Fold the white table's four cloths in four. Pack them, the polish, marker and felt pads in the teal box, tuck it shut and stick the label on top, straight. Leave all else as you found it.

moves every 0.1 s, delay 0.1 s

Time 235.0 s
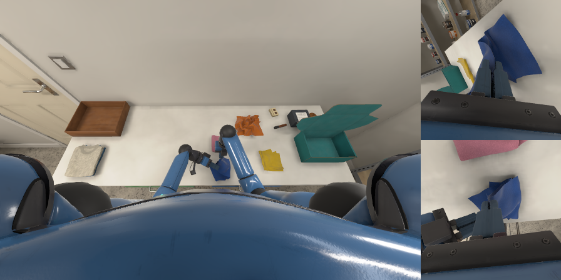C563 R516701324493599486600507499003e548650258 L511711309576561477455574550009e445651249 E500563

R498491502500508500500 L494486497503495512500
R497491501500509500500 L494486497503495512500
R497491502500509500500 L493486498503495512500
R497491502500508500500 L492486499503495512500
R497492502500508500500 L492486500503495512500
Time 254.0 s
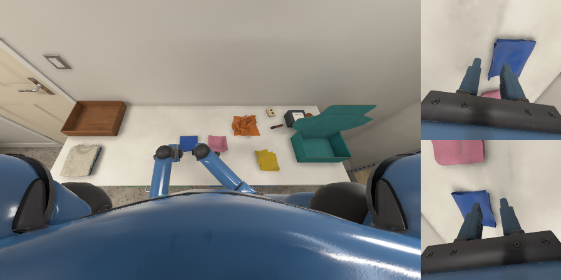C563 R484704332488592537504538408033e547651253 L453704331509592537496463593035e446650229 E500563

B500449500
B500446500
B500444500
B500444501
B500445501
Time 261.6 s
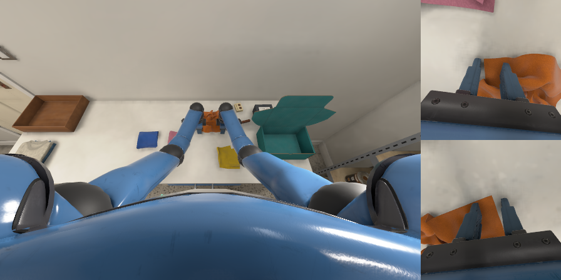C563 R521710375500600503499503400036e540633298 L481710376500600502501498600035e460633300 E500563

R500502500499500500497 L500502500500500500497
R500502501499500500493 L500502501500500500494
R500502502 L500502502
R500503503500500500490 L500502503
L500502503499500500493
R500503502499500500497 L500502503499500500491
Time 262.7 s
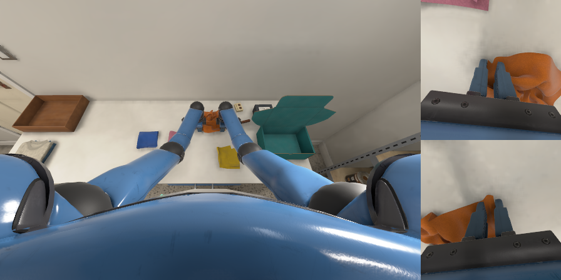C563 R521710377500600503499503400017e539632301 L482710377500600502501498600017e461631302 E500563

R500503502500500500497 L499502502500500500497
R500503502500500500500 L499502503
R500503502499500500497 L500502503499500500497
L500502503
R501503502500500500497 L499503502500500500497
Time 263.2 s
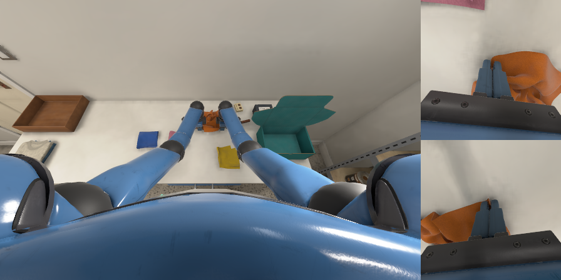C563 R521710379500600502499502400005e539630303 L482710379500600502501498600005e461630304 E500563

R501503502 L499503502
R501503502 L499503502
R500503502
L500503502
hold
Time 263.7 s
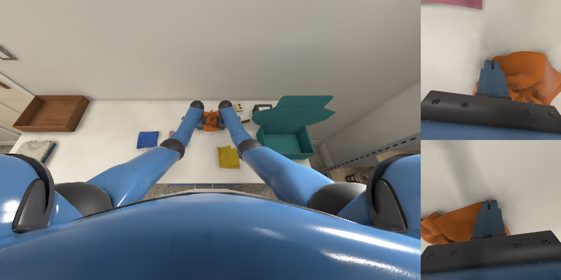C563 R521710379500600502499502400002e539629304 L482710380500600503501497600002e461629305 E500563

hold
hold
R502497502 L498497501
R504491502501500500500 L497491502501500500500
R504486501502500500500 L497485502502500500500
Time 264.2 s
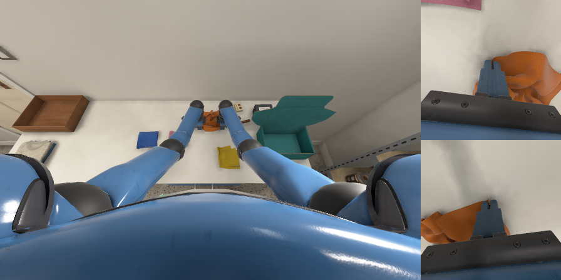C563 R521709379500600503499503400002e539629303 L481709379500600503501497600002e461629304 E500563

R504484500503500500500 L496483500502500500500
R504481500 L496482500503500500500
R505481500502500500500 L497481500
R505480502502500500500 L497481501502500500500
R505480502502500500500 L497480503503500500500
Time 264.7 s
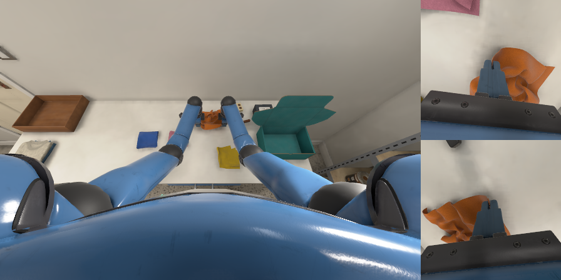C563 R524699380500600507499507400002e541633299 L479699380500600507501493600002e459633300 E500563

R505478504505500500500 L497478503505500500500
R505476505507500500500 L497475505507500500500
R506473506508500500500 L496473507508500500500
R507471508509500500500 L496471508508500500500
R506470511509500500500 L496470510508500500500
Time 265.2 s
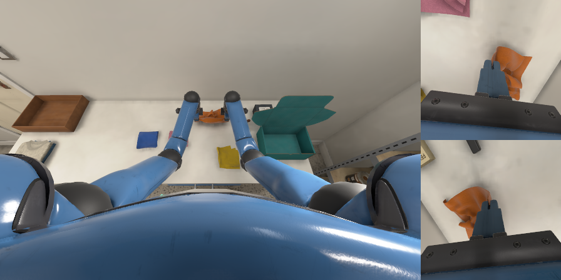C563 R527685383500598519499519402002e543636294 L477685383500598519501481598002e458636295 E500563

R506471512508500500500 L496470512508500500500
R506471513508500500500 L497472513509500500500
R505472513508500499500 L498473513509499500500
R504474512508500499500 L498475512507499501500
R504475512507500500500 L498475512506500501500
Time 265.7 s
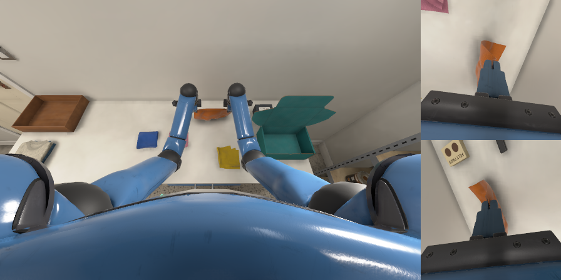C563 R529670389500594534499534406002e543637293 L476670389501594534500466594002e457636294 E500563

R504476514506501500500 L498475514506500501500
R504476516506501499500 L497476515506499501500
R504476516506500499500 L497477516506499501500
R504478516506500500500 L497478517506500501500
R504479517506501500500 L497479517506500501500
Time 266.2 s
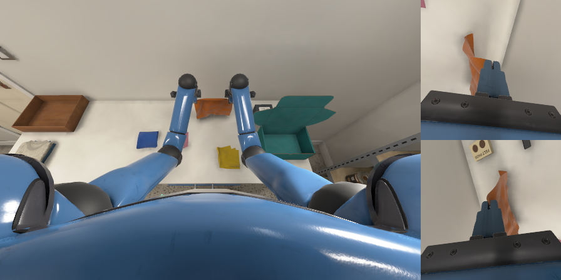C563 R530656397500589545499545411002e543634297 L477656397501589545501455589002e458634298 E500563

R504481518506501499500 L497481517506499501500
R504484518506501499500 L496484518506499501500
R504488517506501499500 L496488518506499501500
R504491517504501499500 L496491518505499501500
R504493517503500499500 L496494517503499501500
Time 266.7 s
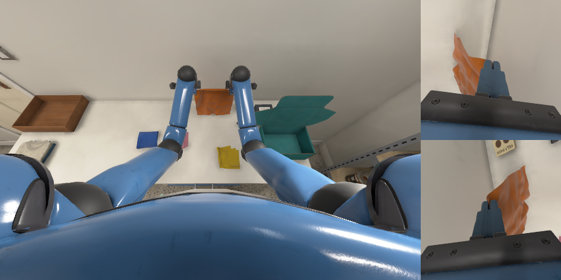C563 R531648406500584554499554416002e543631302 L477647407501584554501446584002e459630303 E500563

R504494517 L496495517
R504495517502501499500 L496495517502499501500
R504496517502501499500 L496496517
R503496517502501499500 L496497517502499501500
R503497518502501499500 L496497517
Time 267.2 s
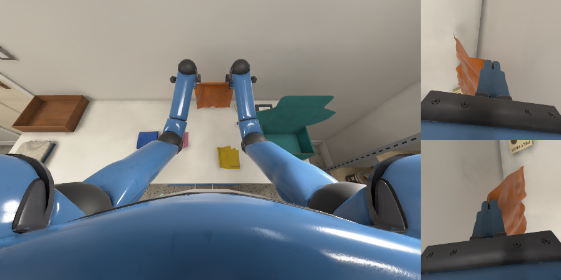C563 R531645416500582557500557418002e543625308 L477644416501582557501443582002e459625309 E500563

R504498517 L496499516502499501500
R504500510501501500500 L497499511
hold
hold
L496500499
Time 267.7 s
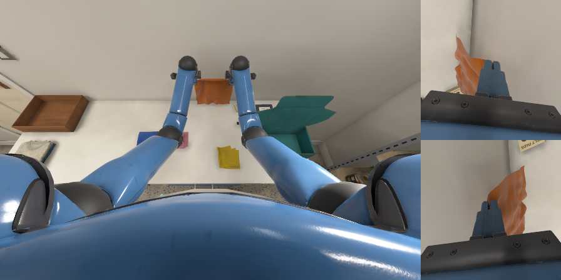C563 R531644421500581558499558419002e543621312 L477644422501581559501441581002e460620312 E500563

hold
hold
hold
hold
hold
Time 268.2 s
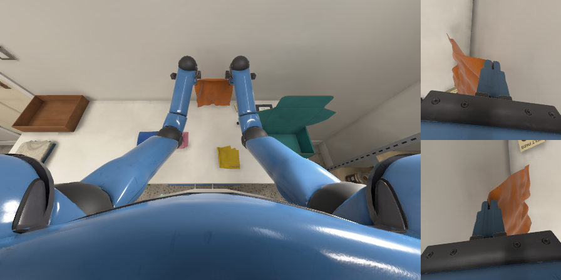C563 R531644421499581559499559419002e543621312 L477644422501581559501441581002e460621313 E500563

hold
hold
hold
hold
hold
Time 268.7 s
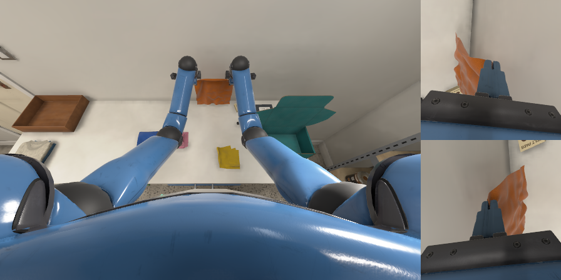C563 R531644421499581559499559419002e543621312 L477644422501581559501441581002e460621313 E500563

hold
hold
hold
hold
hold
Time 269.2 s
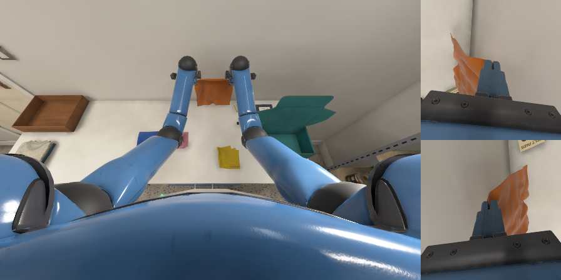C563 R531644421499581559499559419002e543621312 L477644422501581559501441581002e460621313 E500563

hold
hold
hold
R501503500 L495504500
R499507499 L494507499
R498509498499501499500 L494509498499499500500
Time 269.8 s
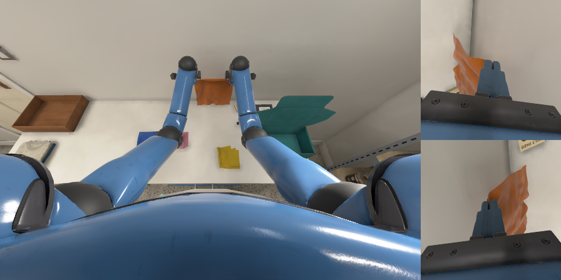C563 R530645421500581559499559419002e542622311 L476644422501581559501441581002e459621312 E500563

R498510497 L494510497
R498510497 L495511497499500501500
R498511496 L495511496499500501500
R499511495 L496511496
R499512495499500500500 L497512495
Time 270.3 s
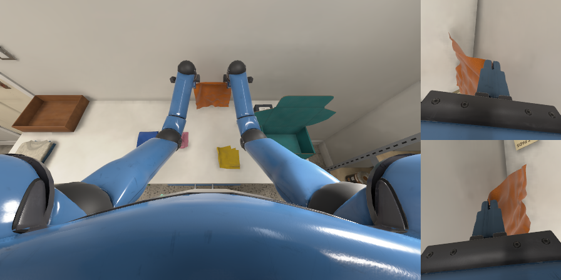C563 R529649420500582558499558418002e542623310 L475649420501582558501442582002e459623311 E500563

R499513494498500500500 L497513494498499501500
R500514492497501499500 L497514492
R500515489 L497515489497500500500
R500516486498500500500 L497517486497500500500
R500517483497500500500 L497517483
